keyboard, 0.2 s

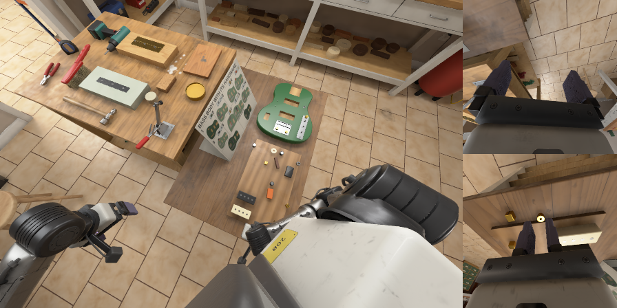R 91 745 -90, 0 100 1, -92 0 38, 22. L -339 492 -32, 0 100 0, -75 0 -66, 94. Base. Camera 807, 0 94 34, 100 0 0

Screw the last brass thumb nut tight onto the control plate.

R> a2 f9 s5
